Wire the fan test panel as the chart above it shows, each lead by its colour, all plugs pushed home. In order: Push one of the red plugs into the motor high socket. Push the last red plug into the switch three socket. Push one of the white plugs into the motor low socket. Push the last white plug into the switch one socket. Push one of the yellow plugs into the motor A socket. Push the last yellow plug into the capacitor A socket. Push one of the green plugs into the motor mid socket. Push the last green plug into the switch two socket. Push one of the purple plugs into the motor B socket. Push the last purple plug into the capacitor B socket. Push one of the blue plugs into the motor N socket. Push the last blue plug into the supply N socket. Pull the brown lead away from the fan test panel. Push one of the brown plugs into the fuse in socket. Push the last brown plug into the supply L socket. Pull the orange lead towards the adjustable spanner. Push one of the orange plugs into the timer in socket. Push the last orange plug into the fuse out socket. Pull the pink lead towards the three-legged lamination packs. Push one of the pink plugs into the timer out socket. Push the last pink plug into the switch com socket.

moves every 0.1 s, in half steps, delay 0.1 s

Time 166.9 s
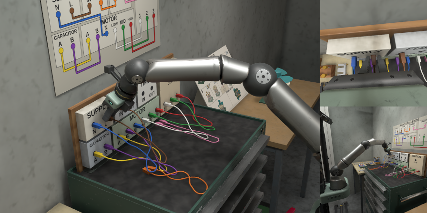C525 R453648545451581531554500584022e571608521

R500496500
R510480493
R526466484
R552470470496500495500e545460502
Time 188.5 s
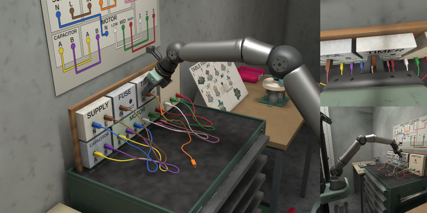C525 R482648593448579533554500584012e589597525

R500502500
hold
R500500500
hold
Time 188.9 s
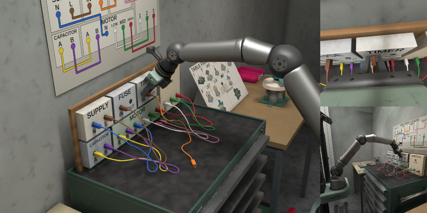C525 R482648593447578533554500584022e589596525

R505498496
R510500493
hold
R502500499
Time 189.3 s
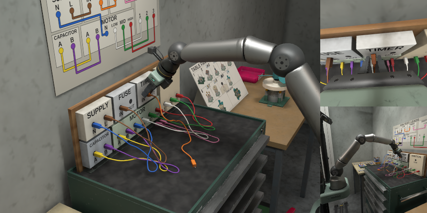C525 R484648592447578533554500584022e591595524

hold
R502500499500500500478
hold
hold
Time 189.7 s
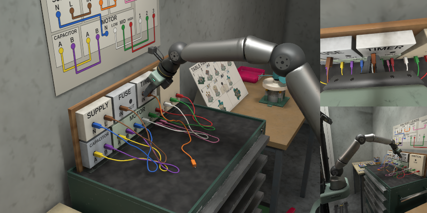C525 R484648592447578533554500584012e591594524

R500500500
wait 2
R493500503
R486500508
R480500514501500502500
R474500516
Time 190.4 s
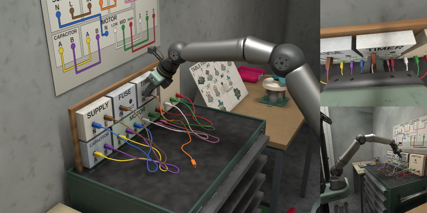C525 R484648592448579533553500585012e590595524

hold
R474500516505500506500
hold
hold
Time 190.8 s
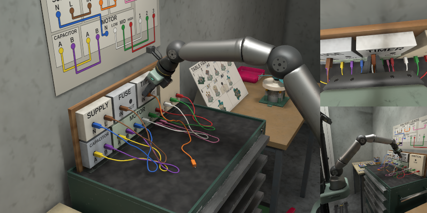C525 R483648592449580532554500584012e588597525

R490500507
R498500501502500505510
R500500500
hold
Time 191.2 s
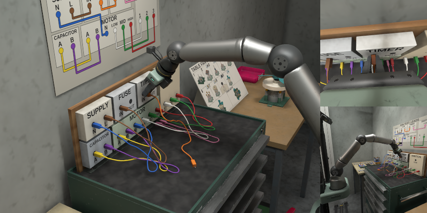C525 R483648592448579533554500584017e590596524

hold
R502496499
R510480493
R520464486500498500500
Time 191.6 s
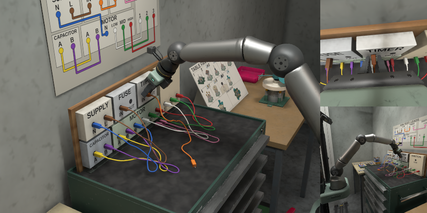C525 R483648592447578533554500584022e590595524

R527466477500490500500
R527478472500480500500
R524492476499470498500
R519502478499466498500
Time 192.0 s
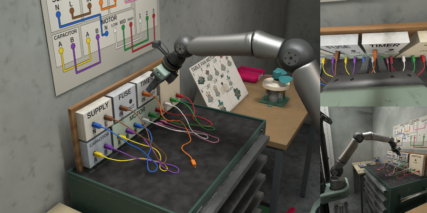C525 R488641587445578529547500588022e597590522

R516510477499464498500e534500526
R515512476502464499500e531504530
R518516477502464499500e529504526
R520518471499462498500e526504523
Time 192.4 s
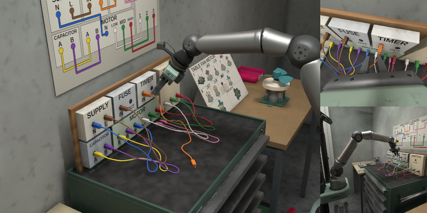C525 R492643582440579514521499598022e604590527

R523520468499464498500
R525522467499464498500
R527526463499464498500
R529528463500464500500
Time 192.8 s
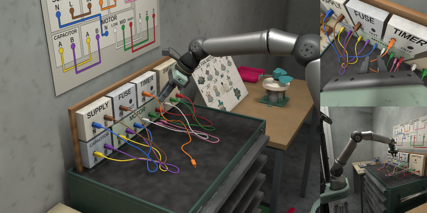C525 R497647575439580497493499600022e610590531

R530528460500464500500
R529528463501464497500
R526526466501462497500
R525524469499462498500
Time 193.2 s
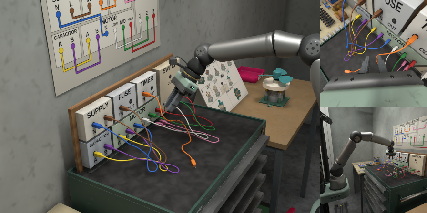C525 R504653567443580481466498594022e615591535

R529526467499464498500
R531528462499464498500
R533528461499464498500
R532528464501464497500
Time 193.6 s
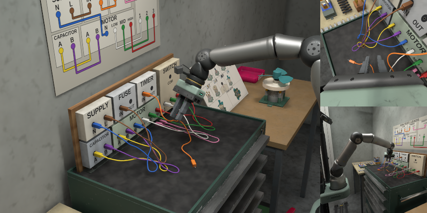C525 R510659559452581465440499580022e618594539

R529526467501464497500
R527524468499464498500
R524522471499464498500
R523518474502464499500
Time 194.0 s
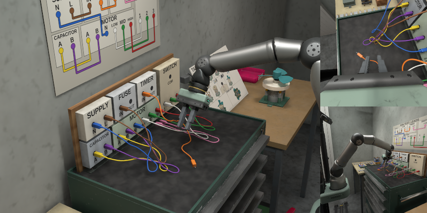C525 R517665551464581454420499560022e618597543

R519514478500468500500
R516510486499472498500
R511508491501478497500
R507506492502484499500
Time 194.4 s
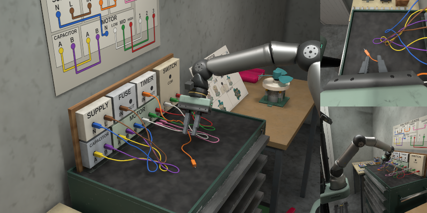C525 R521668547477582447408500539022e617600546

R503500497500492500500
R500500500
hold
hold
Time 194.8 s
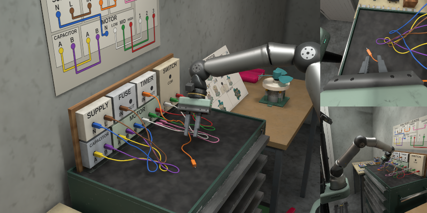C525 R522669545482582446405500531022e616601547

hold
R503516488500496500511
R506536475500492500500
R505548467500490500500
R508554464500490500500
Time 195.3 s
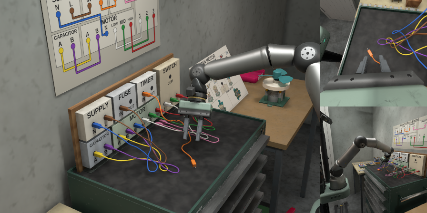C525 R523673543484582445404500529033e615602547

R507552466500490500500
R505544472500492500500
R503538481
R501530488
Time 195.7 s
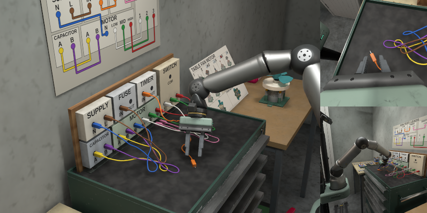C525 R524684535488582444402500521033e614604549

R498518496
R499508498
hold
hold
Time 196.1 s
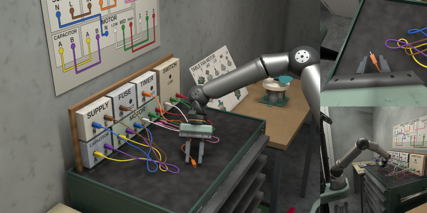C525 R524689534488582444402500521033e613605550

R500498500500500500467
hold
hold
hold
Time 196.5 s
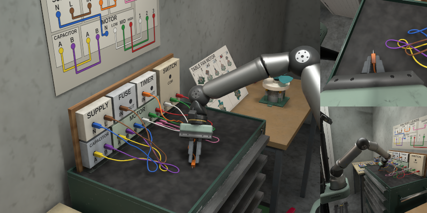C525 R524688534488582444402500521012e613605550

hold
hold
hold
hold
R499490503500508500500
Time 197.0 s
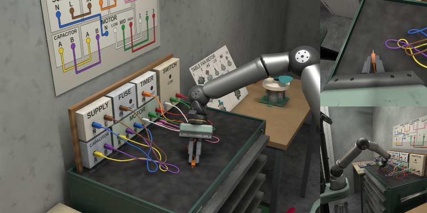C525 R524688534488582444402500521012e613605550

R498478505500516500500
R494466507500524500500
R492458510500530500500
R489456509500534500500
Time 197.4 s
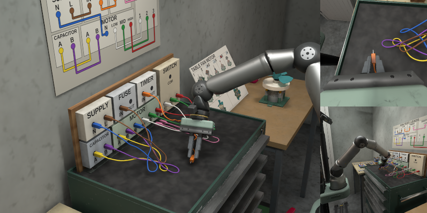C525 R523683535480582446406500535012e616602547

R485458511500536500500
R482462513498534501500
R482464513498534501500
R479468512501534502500
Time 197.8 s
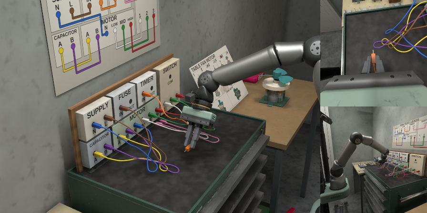C525 R520674538466581453419500559012e620594540

R477470513501536502500
R476472515500536500500
R475470518500534500500
R471468519500534500500
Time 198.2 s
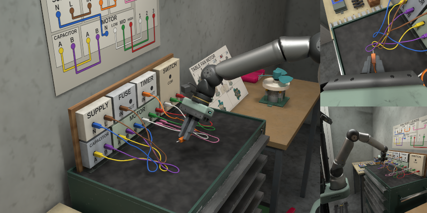C525 R515667541454582464438500579012e621589533

R470468520500534500500
R469466523500536500500
R466464526501536502500
R467464528501534502500
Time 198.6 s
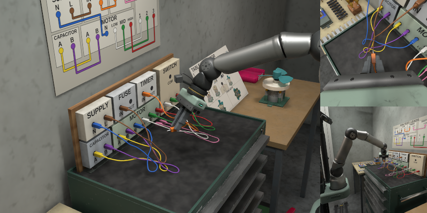C525 R508659546446581478462500592012e619585526

R467466528500534500500
R465464529500536500500
R464462532500536500500
R466466531500534500500
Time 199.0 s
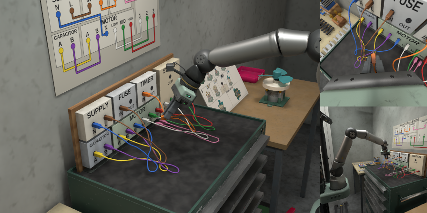C525 R500651552442581493488500599012e615583520

R466470531500534500500
R468474527501536502500
R470478527501536502500
R472480526500534500500
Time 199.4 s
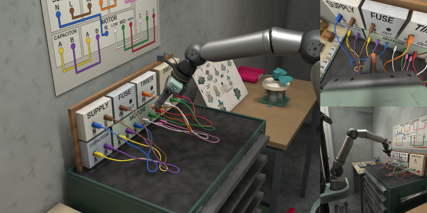C525 R493645559442581509515500599012e608583516

R474488525500534500500
R472494526502536499500
R471498528502536499500
R468508527500530500500
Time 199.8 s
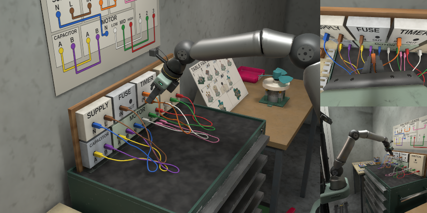C525 R486642565447581524541500591012e601585514

R471516524501522502500
R474522520501512502500
R478524514
R487516510
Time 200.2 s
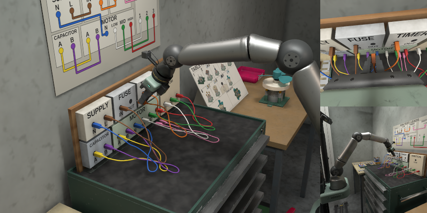C525 R480646570450581532554500584012e592589514

R495506502
hold
R500500500
hold
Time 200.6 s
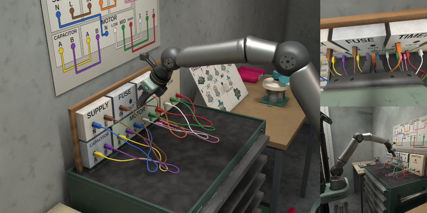C525 R479648571450581531554500584012e590591515

hold
hold
hold
R492500506
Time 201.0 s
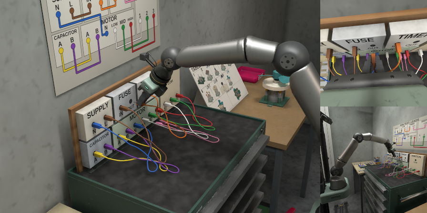C525 R479647571450581531553500584012e590591515

R484500509
R481502511
R481498511
R480500514
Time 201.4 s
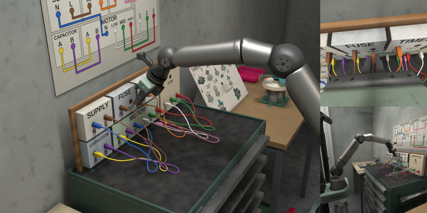C525 R476648573450581531553500584012e588593517

R478500514501500502500
R474500516502500505500
R471500518
R474500516
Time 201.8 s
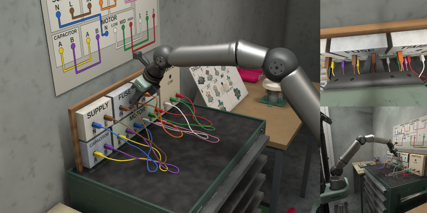C525 R473648575451581531554500584012e584596519

R474500516505500506500
hold
hold
R490500507502498505500
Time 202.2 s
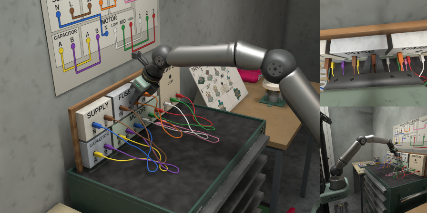C525 R472648575451582531554500584012e582597519

R498500501502498504510
R500500500501500502500
hold
R500500500
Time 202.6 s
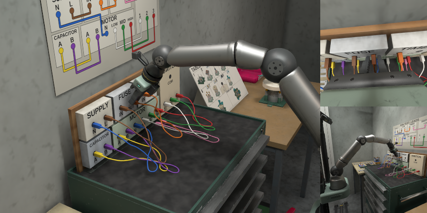C525 R472648575451581531553500585022e583597519

R504498498
R511484495
R522468490
R548468489498500496500
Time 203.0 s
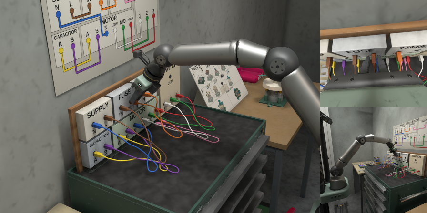C525 R474645574450581531553500585022e585595518

R572480489495502494500
R590504495493502490500e561464490
R596526498492502486500
R595538501490502487500
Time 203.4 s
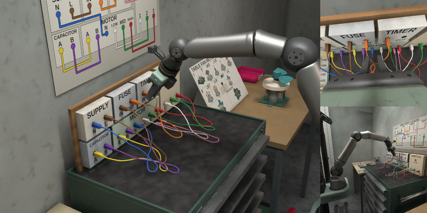C525 R491643573456585529554500584022e596588515

R590544499491502489500
R590548501492502488500
R589550504492502488500
R589550502492502488500
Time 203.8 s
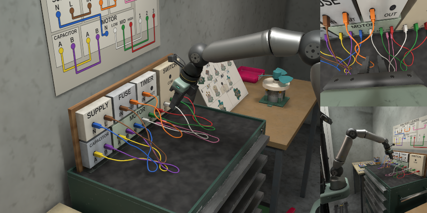C525 R511654573464590524556501583022e607582512

R589550502492504488500
R589550502493504490500
R587548503493502490500
R580544501493502490500
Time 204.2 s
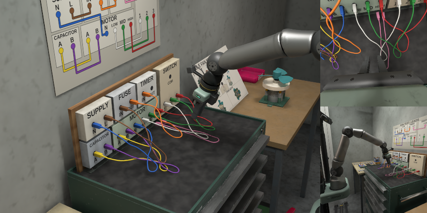C525 R531665573471594520558501582022e614579509

R571538501494502492500
R555528499496502491500
R538518501496502491500
R520510500
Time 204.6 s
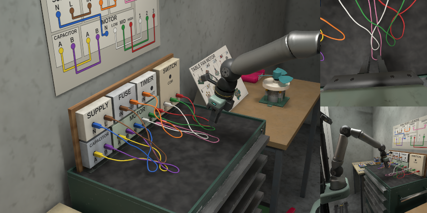C525 R545672573478596516559500581022e618578507

R509504500
hold
hold
R495514498500500500492
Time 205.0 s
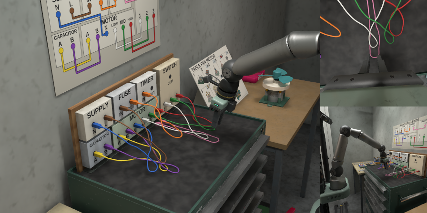C525 R547673573479597515559500581022e618578507

R491530495
R490544492
R489550490
R489544494
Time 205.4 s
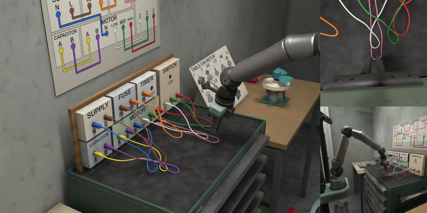C525 R545681572479597515559500581014e616579509

R492534497
R496528500
R495524502
R496514502
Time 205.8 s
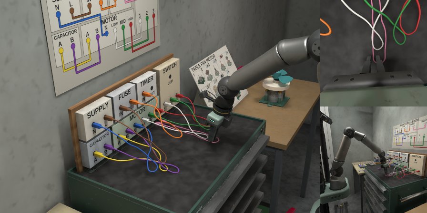C525 R544688571479597515559500581014e613581513

R498504501
hold
R500502500500500500486
hold
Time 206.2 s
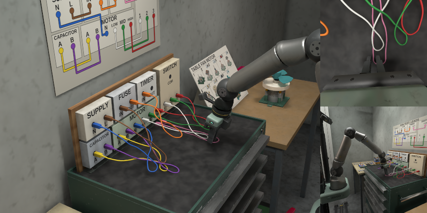C525 R543690571479597515559500581011e612581514

R500500500
hold
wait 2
R495490485500502500500
R491478467500506500500
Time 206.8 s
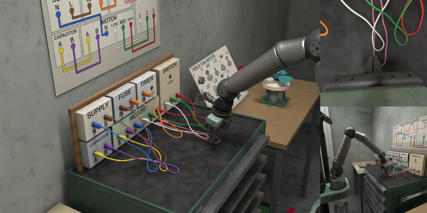C525 R543690571479597515559500581002e612581514

R488470448500512500500
R484470439498518501500
R483476438500524500500
R486484440499530498500
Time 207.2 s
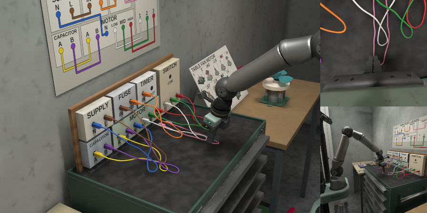C525 R540684561480597517566500575002e614579506

R485492443499534498500
R484498441500534500500
R484500435500532500500
R484500430500532500500
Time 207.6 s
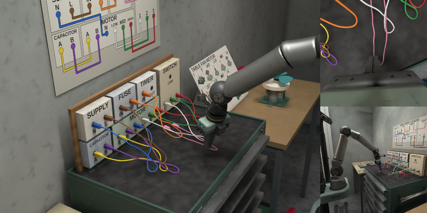C525 R537682548486597521582500557002e613577498

R480500421500534500500
R478500411498534501500
R476500408498532501500
R476502408500530500500
